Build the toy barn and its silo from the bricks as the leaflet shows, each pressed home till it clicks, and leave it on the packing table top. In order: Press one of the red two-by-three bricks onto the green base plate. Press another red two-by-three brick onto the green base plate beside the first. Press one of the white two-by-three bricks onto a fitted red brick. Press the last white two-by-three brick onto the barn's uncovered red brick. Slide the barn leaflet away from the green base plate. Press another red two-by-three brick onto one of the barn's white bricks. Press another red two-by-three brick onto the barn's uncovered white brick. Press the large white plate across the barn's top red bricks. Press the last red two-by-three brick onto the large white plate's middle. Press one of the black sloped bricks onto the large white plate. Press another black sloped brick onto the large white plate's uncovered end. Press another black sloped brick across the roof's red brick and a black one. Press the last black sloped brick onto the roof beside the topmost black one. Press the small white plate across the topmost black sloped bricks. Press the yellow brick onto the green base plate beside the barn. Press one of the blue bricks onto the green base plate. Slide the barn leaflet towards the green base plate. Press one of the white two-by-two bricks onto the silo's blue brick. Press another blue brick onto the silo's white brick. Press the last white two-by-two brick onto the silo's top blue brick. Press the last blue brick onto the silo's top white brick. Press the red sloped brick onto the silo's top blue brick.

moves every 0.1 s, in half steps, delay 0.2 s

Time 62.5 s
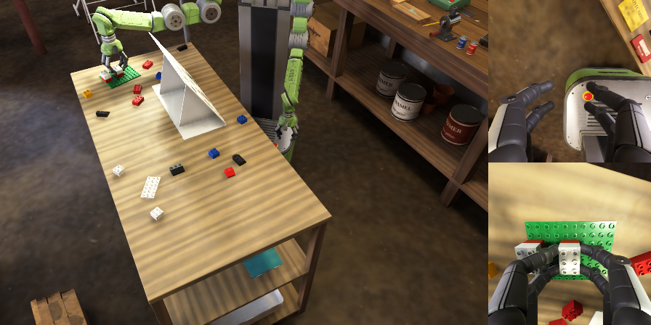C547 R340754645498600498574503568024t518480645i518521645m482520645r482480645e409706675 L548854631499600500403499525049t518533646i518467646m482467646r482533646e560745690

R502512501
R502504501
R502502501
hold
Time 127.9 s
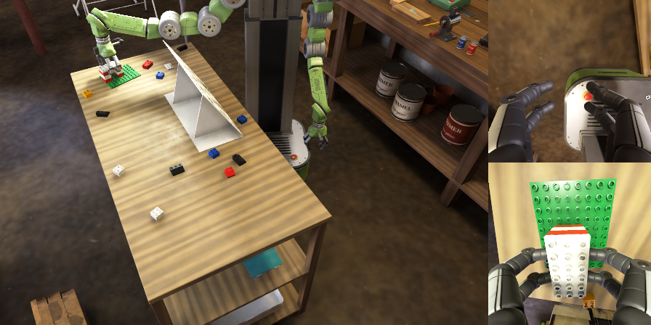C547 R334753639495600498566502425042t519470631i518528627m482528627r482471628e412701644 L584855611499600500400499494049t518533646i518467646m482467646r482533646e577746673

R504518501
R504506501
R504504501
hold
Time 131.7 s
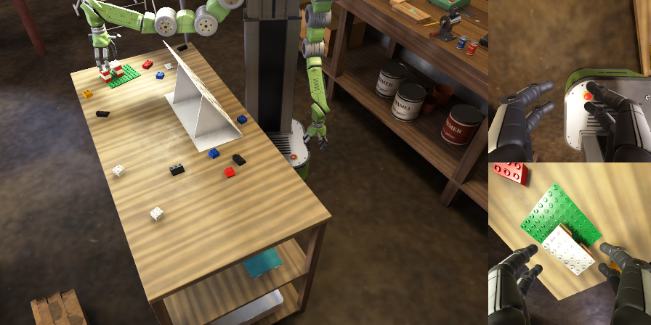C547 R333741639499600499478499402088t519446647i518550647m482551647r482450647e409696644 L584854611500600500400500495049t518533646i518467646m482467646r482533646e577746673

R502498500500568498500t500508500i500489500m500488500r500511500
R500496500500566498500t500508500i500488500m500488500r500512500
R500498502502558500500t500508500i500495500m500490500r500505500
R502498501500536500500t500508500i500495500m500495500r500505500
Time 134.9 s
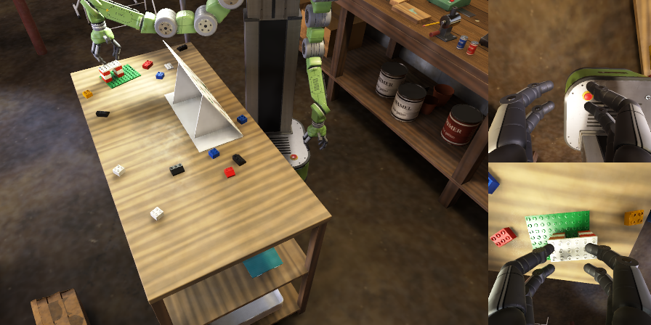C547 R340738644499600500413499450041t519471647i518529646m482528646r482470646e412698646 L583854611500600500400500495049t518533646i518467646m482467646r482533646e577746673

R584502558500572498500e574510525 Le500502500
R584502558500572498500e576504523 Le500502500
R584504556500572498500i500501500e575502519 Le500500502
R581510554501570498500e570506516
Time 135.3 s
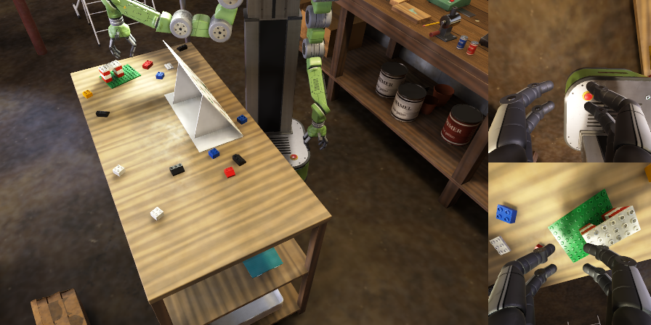C547 R356738655499600499400498495043t519470647i518529646m482529646r482470647e429702651 L584854611500600500400500495049t518533646i518467646m482467646r482533646e577747673

R566528543501558496500e556520511
R547548532499540496500e543534508
R525558519500522498500e526536504 Le500500500
R508554506e514530499
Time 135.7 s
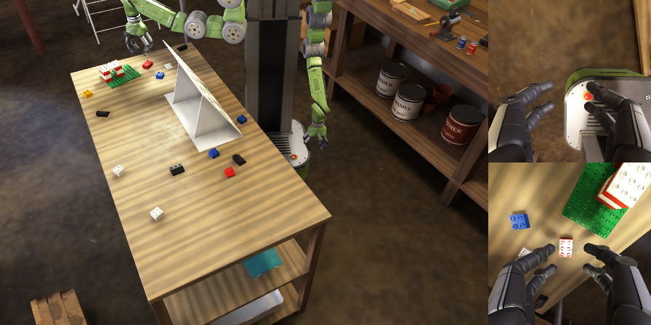C547 R370744664499600499407500537043t519470647i518530646m482530646r482470647e442706654 L584854611500600500400500494049t518533646i518467646m482467646r482533646e577747673

R502534500
R502512500
hold
hold
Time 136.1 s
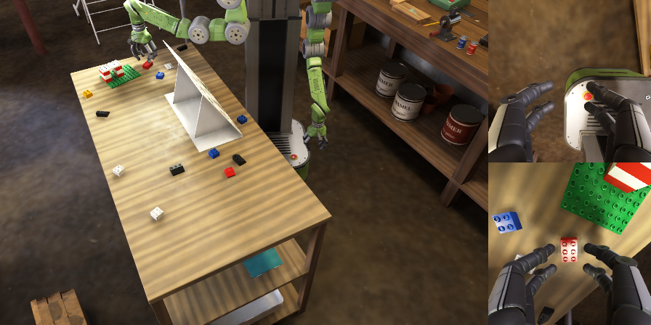C547 R371752665500600499408500540043t519470647i518530646m482530646r482470647e444711654 L583854611500600500400500495049t518533646i518467646m482467646r482533646e577747673

R504514499
R504530499
R502536500
R502532500
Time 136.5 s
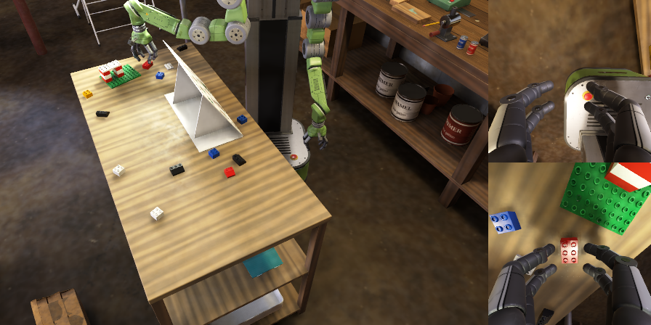C547 R371755665500600499408500540043t519470647i518530646m482530646r482470647e445713654 L584854611500600500400500495049t518533646i518467646m482467646r482533646e577747673

R502518500
hold
hold
hold
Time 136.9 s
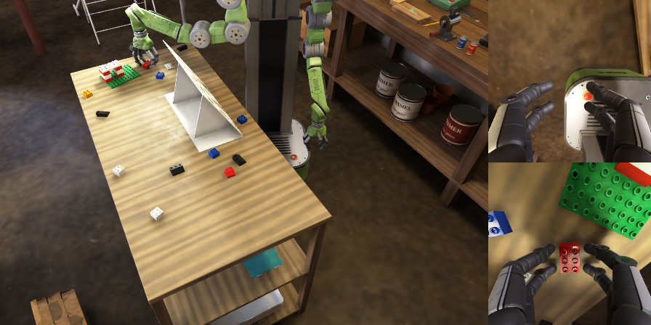C547 R371760665500600499408500540043t519470647i518530646m482530646r482470647e445716653 L584854611500600500400500495049t518533646i518467646m482467646r482533646e577747673

Rt500503500i500498500m500498500r500503500
Rt500509500i500492500m500492500r500509500
R502498501502500500500t500513500i500488500m500489500r500512500
Rt500512500i500488500m500488500r500513500
Rt500501499i500497500m500494500r500506499
R501494498t500511495i500485494m500485495r500515494
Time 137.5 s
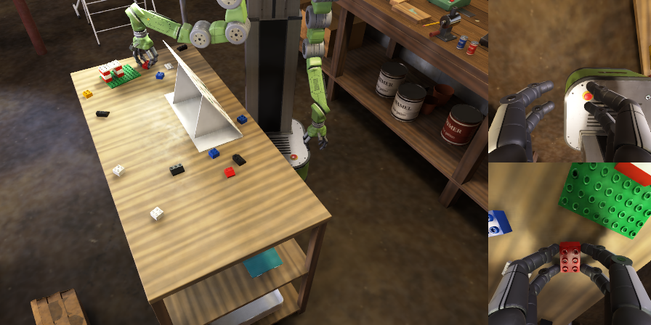C547 R371759665500600500408500540028t519480648i518523648m482523647r482479648e445716653 L584854611500600500400500495049t518533646i518467646m482467646r482533646e577747673

R497470495500494500500t500522489i500469485m500470486r500530485
R485442489500486500500t500531484i500459476m500459476r500540476
R458434473500464500500t500529485i500460478m500460477
R433442455500440500500r500539478
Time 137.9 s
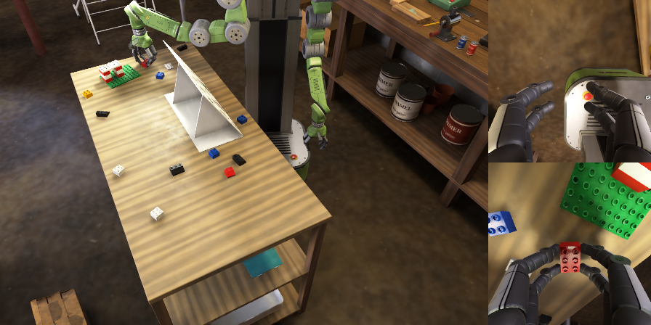C547 R370753664500600500406500535025t519481646i518522646m482521646r482480646e443712653 L584854611500600500400500495049t518533646i518467646m482467646r482533646e577747673

R418446444500428500500m500461478
R416448442500426500500
R416446442498426500500
R418448444498426500500
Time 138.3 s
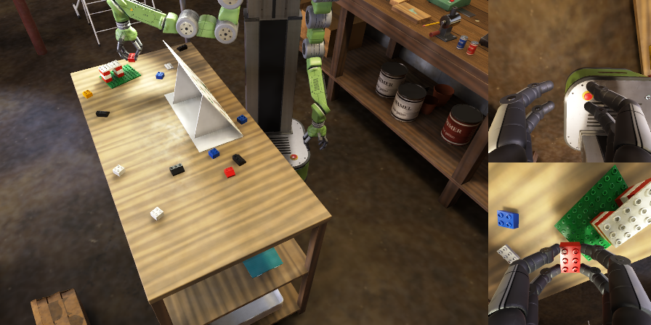C547 R353741653501600501401501486025t519481646i518522646m482521646r482480646e427698650 L583854611500600500400500495049t518533646i518467646m482467646r482533646e577747673

R423462447499430502500
R433484453499438502500
R458518471499462502500
R485542489
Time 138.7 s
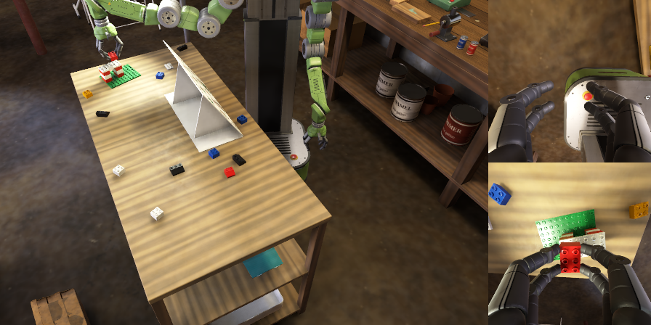C547 R335734640502600500424502435025t519481646i518522646m482521646r482480646e411684644 L584854611500600500400500495049t518533646i518467646m482467646r482533646e577747673

R500534500
R502512501
hold
hold
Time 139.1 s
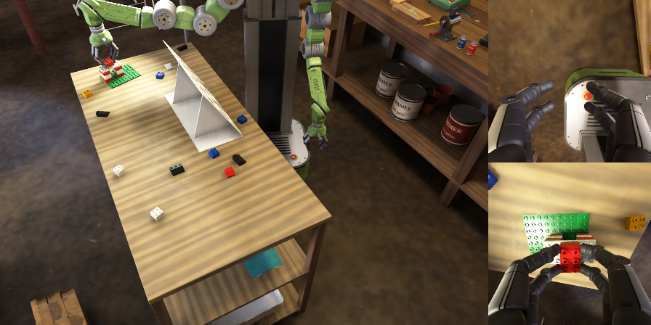C547 R334740639501600500425501434025t519481646i518522646m482521646r482480646e410687644 L584854611500600500400500495049t518533646i518467646m482467646r482533646e577747673

R505502503501498504500
R505504503501496504500
hold
R502502501
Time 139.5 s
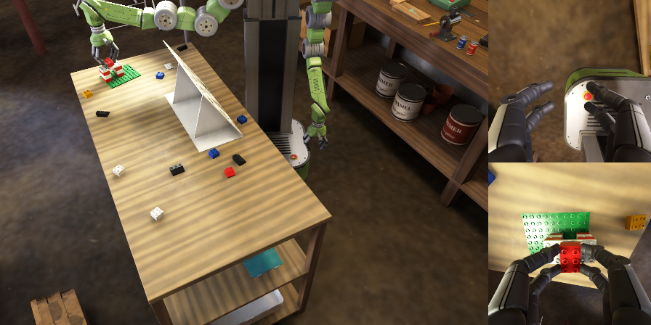C547 R334741640499600500426500433025t519481646i518522646m482521646r482480646e411689644 L584854611500600500400500495049t518533646i518467646m482467646r482533646e577747673

R502504501
R502504501
R502508501
R502514500
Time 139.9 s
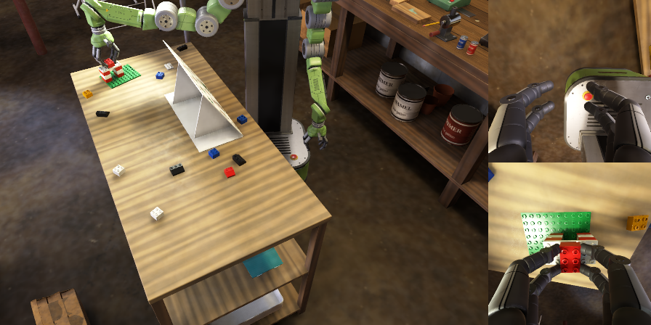C547 R334741640499600500426500433025t519481646i518522646m482521646r482480646e411690644 L584854611500600500400500495049t518533646i518467646m482467646r482533646e577747673

R502522500500500500500
R502534500
R502544500
R502552500
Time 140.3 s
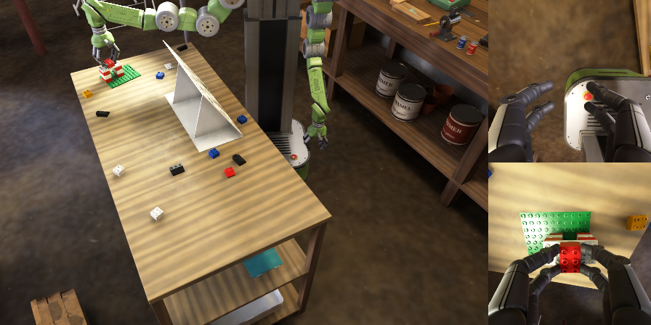C547 R334742640497600500426498432024t519481646i518522646m482521646r482480646e411691644 L584854611500600500400500495049t518533646i518467646m482467646r482533646e577747673

R502554500
R500552500
R500542500
R502532500
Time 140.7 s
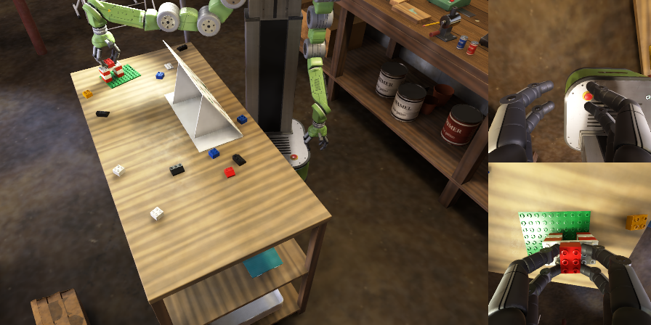C547 R334742640497600500426497433024t519481645i518522645m482521645r482481645e411691644 L584855611499600500400499494049t518533646i518467646m482467646r482533646e577747673

R502522500
R502514500
R502514500
hold
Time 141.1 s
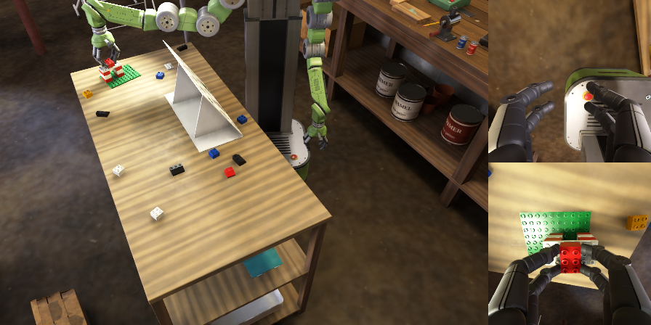C547 R334742640498600500426499433024t519481645i518522645m482521645r482481646e411691644 L584854611500600500400500495049t518533646i518467646m482467646r482533646e577747673

hold
R502504500
R500496500
hold
hold
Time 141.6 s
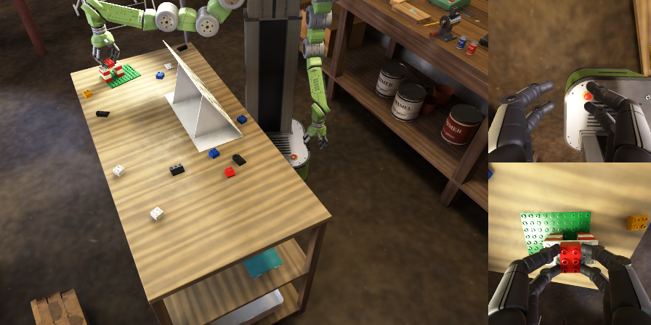C547 R334741640499600500426499433024t519481645i518522645m482521646r482480646e411690644 L583854611500600500400500495049t518533646i518467646m482467646r482533646e577747673

R504498501
R504502501
R502508500
R502514500
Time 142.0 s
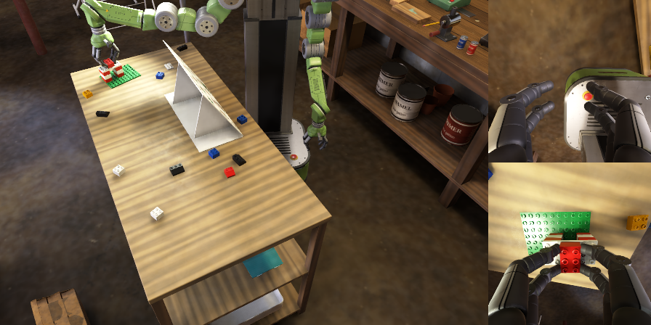C547 R334742640499600500426499433024t519481645i518522645m482521646r482481646e411690644 L584854611500600500400500495049t518533646i518467646m482467646r482533646e577747673

R502520500
R502530500
R502538500
R502540500
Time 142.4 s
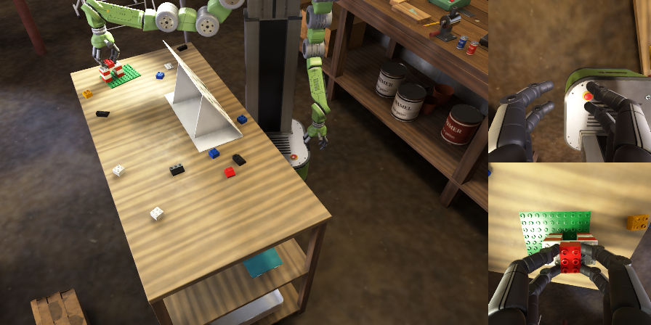C547 R334743640498600500426499433024t519481645i518522645m482521645r482480646e411691644 L584854611500600500400500494049t518533646i518467646m482467646r482533646e577747673

R502550500
R502558500
R502560500
R500558500
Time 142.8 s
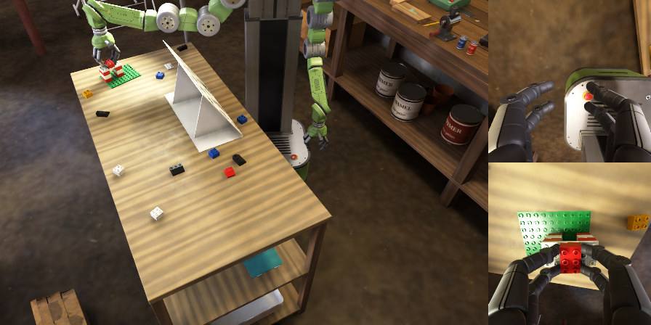C547 R334743640497600500426497433024t519482645i518522645m482521645r482481645e411692644 L584855611499600500400499495049t518533646i518467646m482467646r482533646e577747673

R500546500
R502532500
R502520500
R502510500
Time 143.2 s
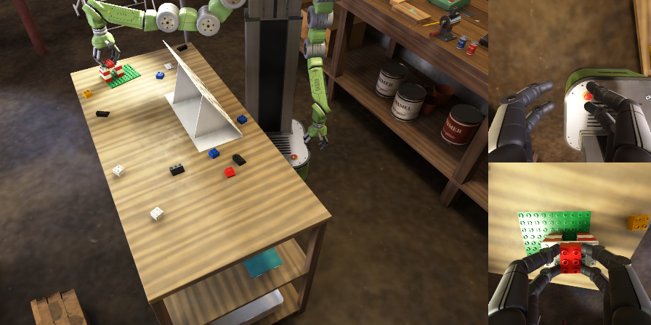C547 R334743640498600500426498433024t519481645i518522645m482521645r482481645e411692644 L584854611500600500400500495049t518533646i518467646m482467646r482533646e577747673

R502508500
R502508500
hold
hold
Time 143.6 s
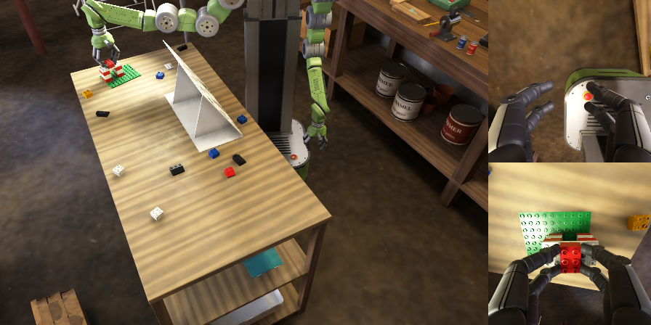C547 R334742640498600500426499433025t519481645i518522645m482521645r482481646e411692644 L584854611500600500400500495049t518533646i518467646m482467646r482533646e577747673

R502504500t500515494i500478492m500479492r500521491
R502500500t500501500i500499500m500499500r500501500
R502498500t500499500i500501500m500501500r500499500
Rt500499500i500501500m500501500
Rt500499500i500501500m500501500r500499500
R504494499500498500500t500498500i500502500m500502500r500499500
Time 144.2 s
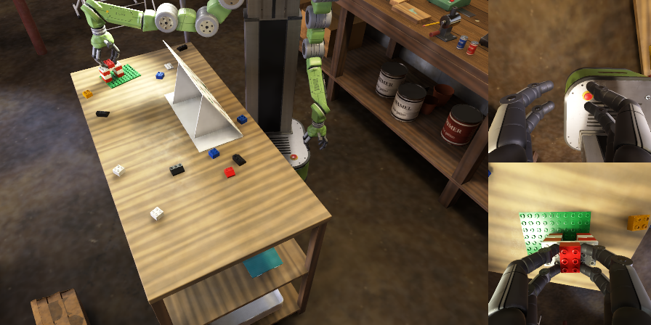C547 R334742640499600500426499433030t519478646i518524646m482524646r482478646e411691644 L584854611500600500400500495049t518533646i518467646m482467646r482533646e577747673

R512470489500490500500t500490500i500509500m500509500r500490500
R522448474500480500500t500485500i500515500m500515500r500484500
R547454441500456500500i500512500m500512500r500486500
R569474413500432500500r500492500
R579482400502422500500t500497501
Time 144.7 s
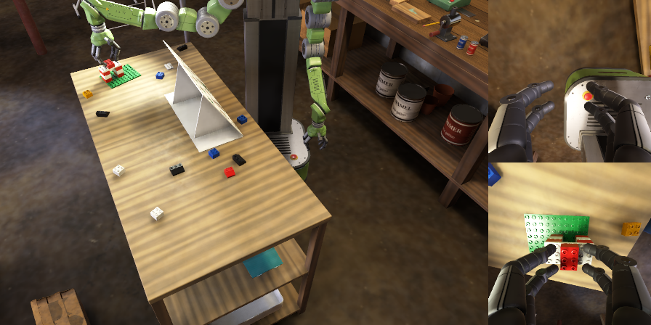C547 R337735636499600500435499424051t519467646i518534646m482533646r482467646e415688641 L583854611500600500400500495049t518533646i518467646m482467646r482533646e577747673

R580484398501420498500i500500501
R580486396501418498500m500501501e552498460
R580486398501418498500e548502461
R581484400501420498500e544502462
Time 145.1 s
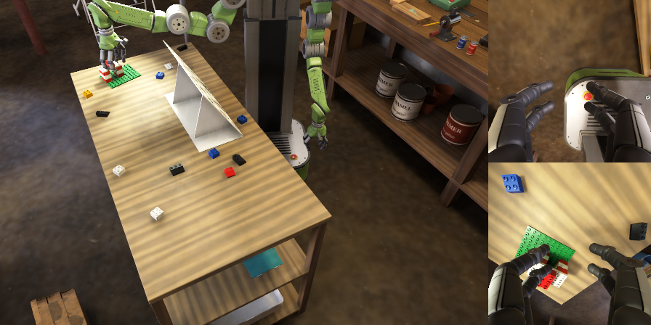C547 R356731611498600500495500400060t519462647i518538647m482538646r482462646e428689632 L584854611500600500400500494049t518533646i518467646m482467646r482533646e577747673

R582486399500420498500e540502463
R584490399500420498500e538504464
R582492399501420498500e536502462
R583494401501422498500e534500463
